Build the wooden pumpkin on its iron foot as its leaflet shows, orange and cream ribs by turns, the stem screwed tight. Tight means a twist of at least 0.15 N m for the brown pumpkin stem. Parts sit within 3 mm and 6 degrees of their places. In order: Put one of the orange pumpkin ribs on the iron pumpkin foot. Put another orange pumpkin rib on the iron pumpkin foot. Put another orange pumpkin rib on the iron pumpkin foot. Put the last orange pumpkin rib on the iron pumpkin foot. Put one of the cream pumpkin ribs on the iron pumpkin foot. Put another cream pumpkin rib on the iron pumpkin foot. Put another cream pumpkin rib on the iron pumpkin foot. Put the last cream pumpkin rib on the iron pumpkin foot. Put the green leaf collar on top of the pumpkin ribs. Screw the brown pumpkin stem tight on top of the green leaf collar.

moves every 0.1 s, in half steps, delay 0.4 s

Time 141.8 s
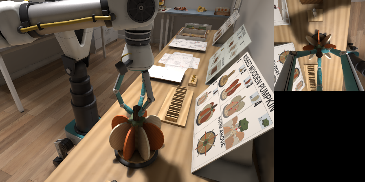C532 R498584353500600500441500581019t500484699i515506699m487508699e411523341

R499512502500492500500t500496501i503503501
R499506504
Rt500504501i496498501m504497501
Rt500510500i491495500m508495500
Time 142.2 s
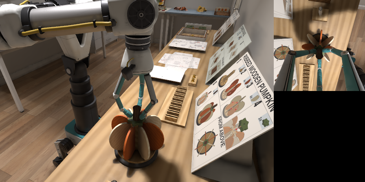C532 R498586353500600499429500571026t500481699i517509699m484510699e411524341

Rt500508498i490494497m509495498
R499496502500502500500t500502500i499500500m501500500
R499496502500514500500t500507498i492495497m507496498
R499496502500534500500t500519494i477487491m522488491
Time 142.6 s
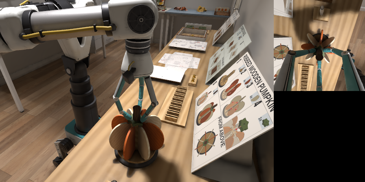C532 R498588353500600499427500568028t500479700i518510700m483510700e411524341

R499496504500556500500t500530487i463478481m536479481
R499496504500574500500
R499496504500584500500t500520493i474485488m523483489
R497496503500588500500i471486487m521481488e496492501
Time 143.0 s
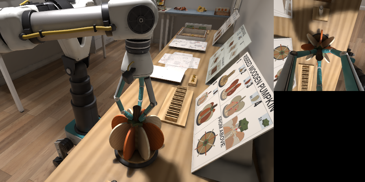C532 R498588353500600500428500570020t500483700i515509700m486508699e411524341

R497496503498586499500t500523491i466486485m522477487
R497496503498582499500t500525490i464486483m525475485
R497496503500574500500t500526490i463486483m525474485
R497496503500568500500i463487483m524474485
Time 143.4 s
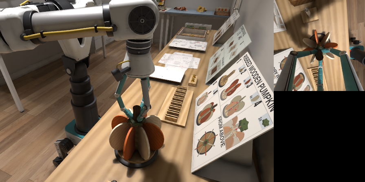C532 R499588353500600500462500593017t500485699i515505699m492510698e411525341

R497496503500558500500t500525490i463488483m522473485
R497496503500548500500i463490484m521472485
R497496505500534500500i463491485m519470486
hold
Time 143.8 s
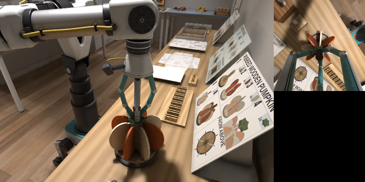C532 R499588353500600499506501600016t500485699i515505699m492510698e411523341

R497496505500510500500i462492484m519469485
Rt501525490m518468485
hold
R497496503t501526490i462491484m518466485
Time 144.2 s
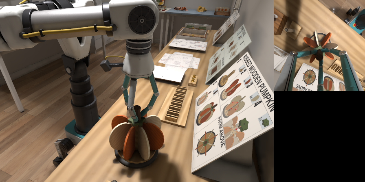C532 R499588353500600500531500595017t500485699i515505699m493511698e411523341

Rt501520493i473490489m519478489
Rt500507498i490497497m505491497
Rt500499500i501500500m500501500
Rt500499500m499500500
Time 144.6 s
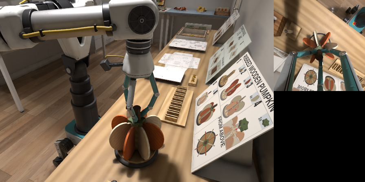C532 R499588353500600500533500594016t500484699i514506699m492510698e411523341

Rt500499500i501501500m498500500
Rt500498500i502501500m498500500
Rt500495500i505503500m493502500
Rt500490500i508506500m486503500
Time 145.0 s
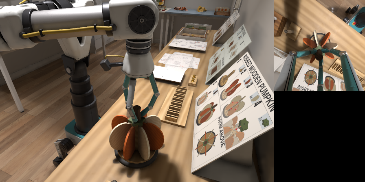C532 R499588353500600500534500594020t500482699i515506699m491512699e411523341

Rt500493500m489502500
Ri503504500m494500500
R499496504t500498500i502503500m497500500
R499490504t500494500i505504500m494502500
R499478504t500497500i503502500m497501500
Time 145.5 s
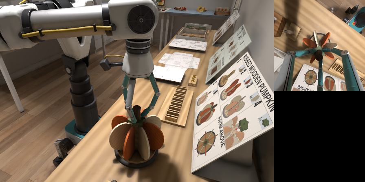C532 R498588353500600500534500594033t500476699i521510699m483514699e411523341

R499454504t500494500i506503500m494503500
R499428502t500497500i503501500m497502500
R499400502t500492500i507504500m493504500
R499380504t500498500i502502500m498501500
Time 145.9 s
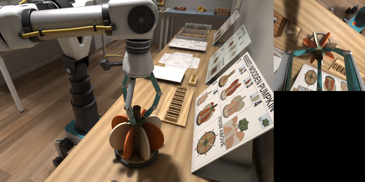C532 R498588353500600500534500594047t500470699i526515700m475515699e411523341

R499380504t500494500i506504500m494503500
R499392504t500497500i503501500m497502500e513454512
R499422504t500492500i507504500m493504500e512466509
R499448504t500489500i510506500m490506500
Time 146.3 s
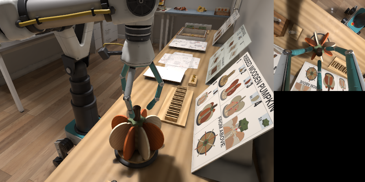C532 R498579353500600500534500594060t500464699i531518700m469518699e411520342

Rt500486500i512507500m488507500
Rt500491500
hold
hold
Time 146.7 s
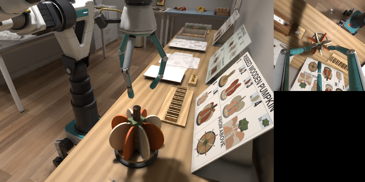C532 R498561353500600500534500594073t500457699i537521700m463521699e413513344

R499496504
hold
hold
hold
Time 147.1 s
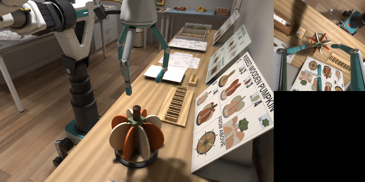C532 R498558353500600500534500594099t500444699i548528700m452528699e414512344

hold
hold
hold
hold
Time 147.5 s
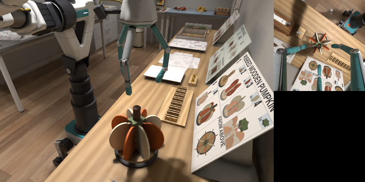C532 R498558353500600500534500594099t500444699i549528700m452528699e414512344

hold
hold
hold
hold
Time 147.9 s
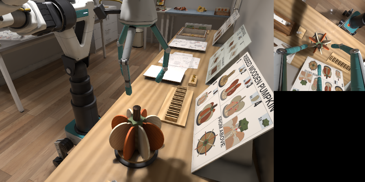C532 R498558353500600500534500594099t500444699i549528700m452528699e414512344

done
